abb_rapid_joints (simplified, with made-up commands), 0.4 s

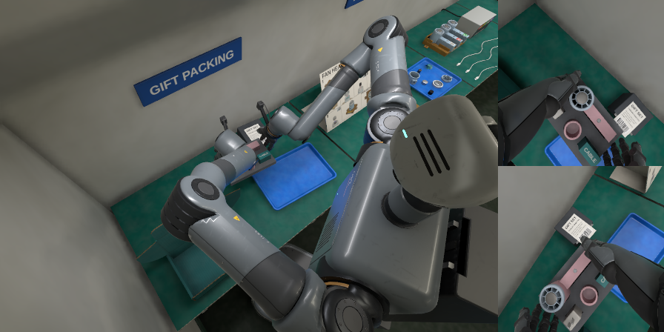R joints 78 93 -120 139 35 -46 -155, 461 -252 994, 55 52 -65, -16 -70 -70, 28, tips 58 103 74, 33 143 97, 6 153 101, -22 145 96. L joints 104 15 -114 93 87 -31 157, 490 -208 995, -23 -72 -66, -57 -45 69, 28, tips 58 -103 74, 33 -143 96, 6 -152 103, -22 -144 98. Torso joints 789. Base. Camera 219 271 1838, 21 -45 -87, -89 -46 2
T_ROB_R: MoveAbsJ [78.2,93.3,-120.5,139.0,34.7,-45.7,-155.2], v10, fine, tool0;
T_ROB_R: g_MoveTo 28.4;
T_ROB_R: Set_thumb [58.2,102.9,73.8];
T_ROB_R: Set_index [33.3,142.5,96.8];
T_ROB_R: Set_middle [5.6,153.1,101.4];
T_ROB_R: Set_ring [-21.9,144.7,96.3];
T_ROB_L: MoveAbsJ [103.9,14.9,-114.2,93.2,87.2,-31.2,157.1], v10, fine, tool0;
T_ROB_L: g_MoveTo 28.0;
T_ROB_L: Set_thumb [57.7,-103.0,74.0];
T_ROB_L: Set_index [33.4,-143.0,96.5];
T_ROB_L: Set_middle [5.6,-152.1,102.8];
T_ROB_L: Set_ring [-21.8,-143.6,97.7];
Set_torso [789.4];
Set_base [0.0,0.0,0.0];

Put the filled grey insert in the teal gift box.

T_ROB_R: MoveAbsJ [77.8,93.1,-120.1,138.9,33.4,-44.4,-154.1], v20, fine, tool0;
T_ROB_R: g_MoveTo 25.9;
T_ROB_R: Set_thumb [58.4,102.9,73.8];
T_ROB_R: Set_index [32.9,141.8,97.4];
T_ROB_R: Set_middle [5.6,149.1,105.7];
T_ROB_R: Set_ring [-20.9,133.3,107.6];
T_ROB_L: MoveAbsJ [103.4,14.8,-113.6,93.2,87.4,-30.4,156.9], v30, fine, tool0;
T_ROB_L: g_MoveTo 30.0;
T_ROB_L: Set_index [33.5,-143.2,96.3];
T_ROB_L: Set_middle [5.6,-156.6,95.0];
T_ROB_L: Set_ring [-20.7,-135.0,106.3];
Set_base [-2.9,0.0,0.0];
